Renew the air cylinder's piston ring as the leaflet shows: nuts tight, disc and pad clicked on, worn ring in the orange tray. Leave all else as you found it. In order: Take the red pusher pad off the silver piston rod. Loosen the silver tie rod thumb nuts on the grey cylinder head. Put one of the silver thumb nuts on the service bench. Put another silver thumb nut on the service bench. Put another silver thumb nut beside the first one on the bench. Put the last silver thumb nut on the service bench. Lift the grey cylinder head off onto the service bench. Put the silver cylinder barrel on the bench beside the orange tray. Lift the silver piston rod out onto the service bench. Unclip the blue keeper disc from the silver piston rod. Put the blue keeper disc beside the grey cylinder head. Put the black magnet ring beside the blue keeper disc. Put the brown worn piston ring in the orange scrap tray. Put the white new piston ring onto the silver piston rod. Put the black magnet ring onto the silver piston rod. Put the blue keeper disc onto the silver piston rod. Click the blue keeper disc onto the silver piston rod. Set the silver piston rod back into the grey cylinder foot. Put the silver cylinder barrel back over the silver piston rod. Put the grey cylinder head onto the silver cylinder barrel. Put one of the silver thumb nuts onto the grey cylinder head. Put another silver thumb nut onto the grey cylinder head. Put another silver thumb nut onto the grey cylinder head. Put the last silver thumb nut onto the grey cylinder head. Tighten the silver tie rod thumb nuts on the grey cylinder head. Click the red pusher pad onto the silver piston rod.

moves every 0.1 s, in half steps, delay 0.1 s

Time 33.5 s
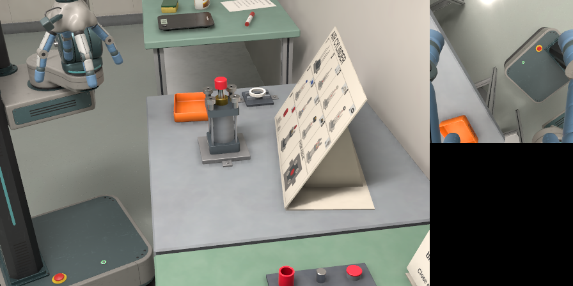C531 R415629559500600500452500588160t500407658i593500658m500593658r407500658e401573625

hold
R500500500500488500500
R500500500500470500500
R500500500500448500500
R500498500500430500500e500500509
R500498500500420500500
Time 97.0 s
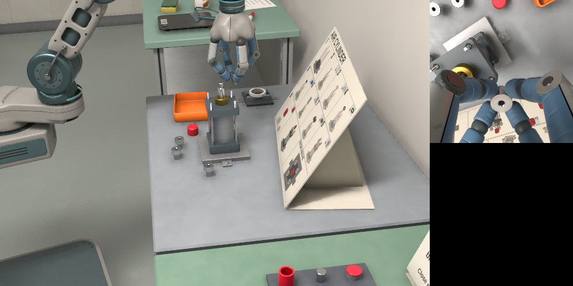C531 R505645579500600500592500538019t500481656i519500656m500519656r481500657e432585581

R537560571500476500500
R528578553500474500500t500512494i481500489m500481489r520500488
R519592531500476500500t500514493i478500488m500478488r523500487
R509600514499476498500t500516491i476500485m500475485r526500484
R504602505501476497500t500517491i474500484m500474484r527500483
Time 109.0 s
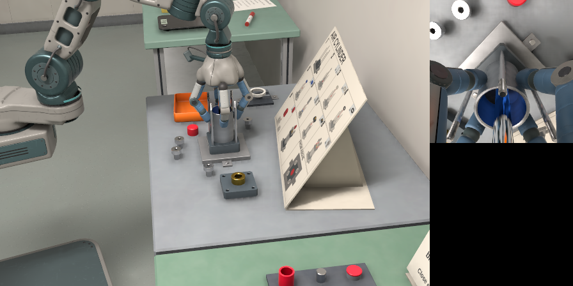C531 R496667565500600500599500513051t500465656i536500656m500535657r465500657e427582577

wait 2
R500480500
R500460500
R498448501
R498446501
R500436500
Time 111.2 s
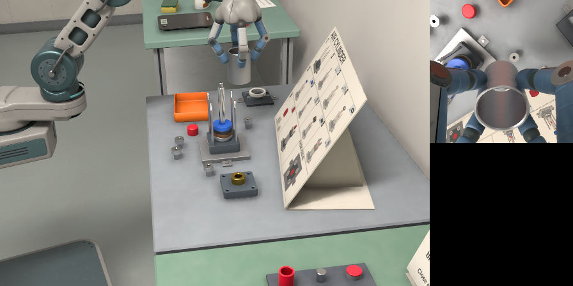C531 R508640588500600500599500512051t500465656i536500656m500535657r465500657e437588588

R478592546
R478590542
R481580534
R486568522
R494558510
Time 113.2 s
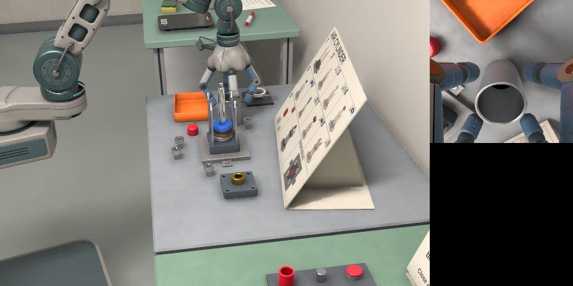C531 R502672601500600500599500513074t500454657i546500657m500547658r454500657e433585593

R506434488t500504500i496500500m500495500r504500500
R515434471t500507499i490500498m500489498r510500498
R521434456t500503501i497500501m500498501r503500501
R527434445t500504499i495500499m500494499r506500499
R524436439t500509497i487500496m500487496r513500496
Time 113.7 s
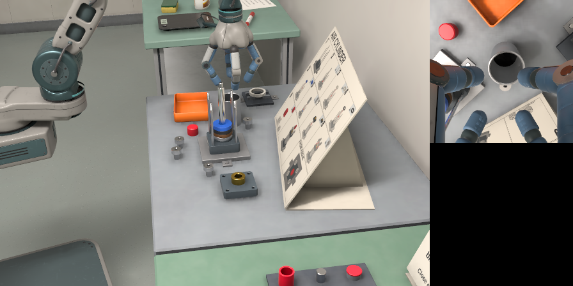C531 R504655596501600500599499513057t500461657i537500656m500537656r463500656e432584591

R519440438t500504500i497500501m500497501r503500501
R505448433m500498501r501500501
R487458426t500500502i501500503m500501503r499500503
R469472426t500503501i498500501m500498501r502500501
R456488432t500504500i495500500m500496500r504500500
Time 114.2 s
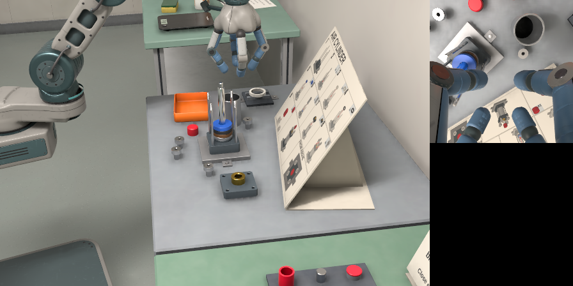C531 R506640579500600500599500513047t500466657i533500657m500532657r468500657e435587583

R455500444t500505500i495500500m500495500r505500500e460476446
R465510459t500505500i496500500e480498418
R474522470t500502499i497500499m500497499r503500499e504522407
R481556485t500509496i486500494m500486494r514500494
R485578492t500503499i494500498m500494498r505500498
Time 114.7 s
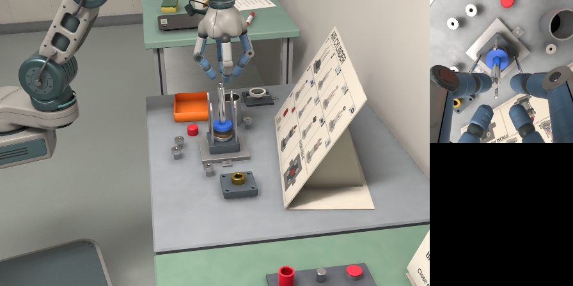C531 R498639566501600499599499513035t500472657i527500657m500527657r473500657e429585567

R493578499t500508497i487500495m500487495r512500495
R498564505t500499502i507500503m500505503r496500503
R499542503t500499500i499500500m500500501r500500501
R498524501t500504498i491500496m500492496r508500497
R499512503t500513494i478500489m500479489r520500489
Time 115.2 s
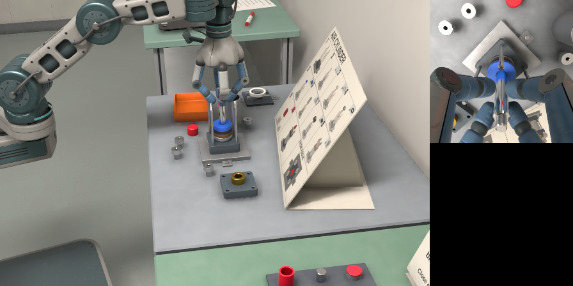C531 R496656565500600499599500513023t500477656i521500655m500519655r480500655e433600554

R500504500t500501503i501500503m500500503r500500503
Rt500499504i508500504m500509504r493500504
R499502498t500499500i495500498m500496498r505500498
Rt500509493i481500489m500482489r518500489
Rt500518489i469500481m500469481r530500481
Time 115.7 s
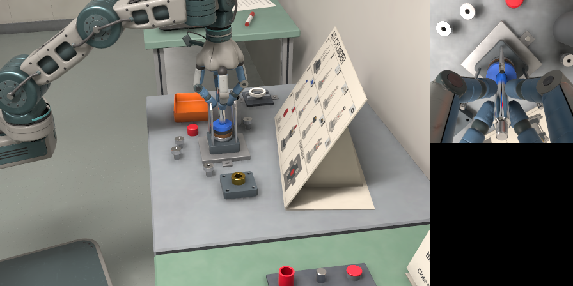C531 R496657565500600500599500513018t500481656i519500656m500518656r482500656e433601554

Rt500516492i473500483m500474484r526500484
R500482500t500514493m500476485
R500458500m500476485
R499440503i473500483
R499434503r525500484
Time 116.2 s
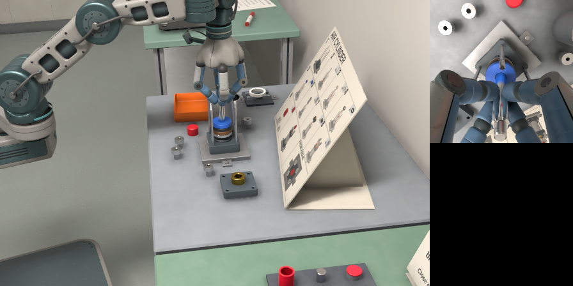C531 R496654565500600500599500513010t500484654i515500654m500513654r486500654e433597555

R501436502m500475484
R503438501e471444569
R504446503e474458584
R499454503e484474581
R499456503e498494552
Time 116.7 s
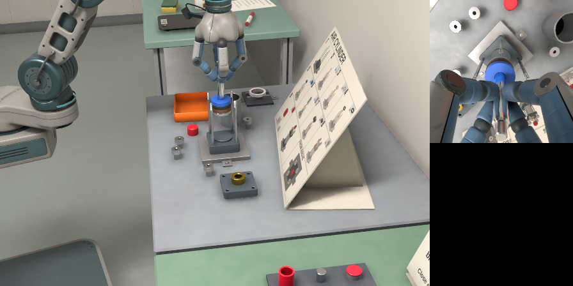C531 R496639565500600501599500513010t500484654i515500655m500512654r486500654e426582571

R504450503e511506519
R505458497
R500464496498504501500
R499460498498510501500
R500460496500516500500
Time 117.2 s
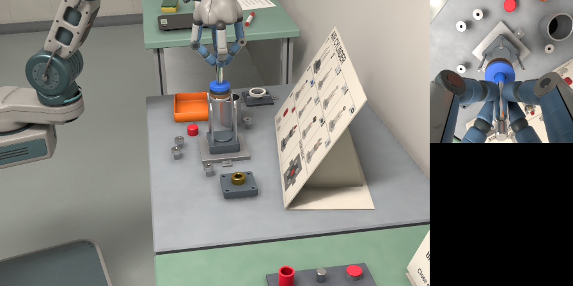C531 R496629565500600500599500512010t500484654i515500655m500513655r486500654e427582577

R498466487500520500500
R495482467500526500500
R494500445500534500500
R492518428500538500500
R491528422500538500500
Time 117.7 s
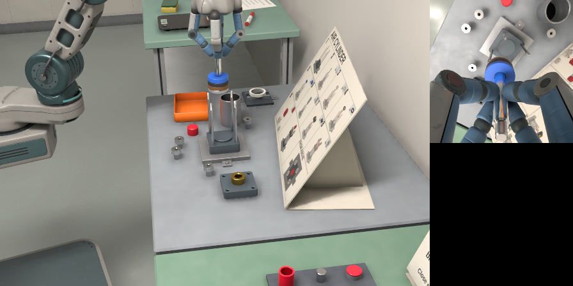C531 R495623559500600500599500490010t500484654i515500655m500513655r486500654e429584574

R489532418500538500500t500513494m500475483r526500483
R489534414500538500500
R489538414500538500500
R490540416500538500500
R490540416499538498500
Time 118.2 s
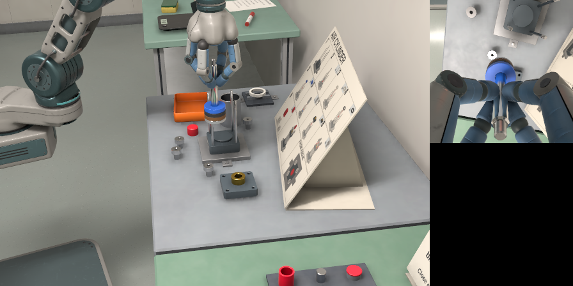C531 R492632537500600500590500456010t500484655i515500655m500512655r486500655e428585565

R489538414499538498500
R488538415500538500500
R490540416498538501500t500513493i472499482r526499483
R489542417498538501500
R489542418499538498500
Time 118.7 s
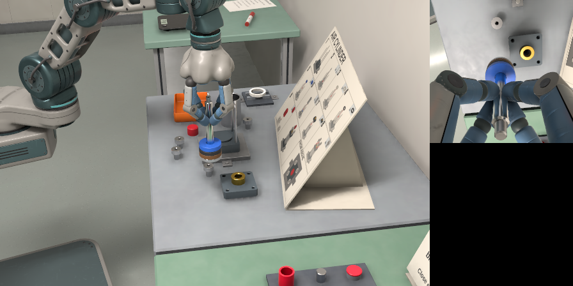C531 R490643514500600500569501428010t500484655i515500655m500513655r486500655e430590553

R491544427499538498500
R493550439500536500500
R494552461500530500500e501518475
R497550484499524498500
R498544496499516498500i472499481r526499483
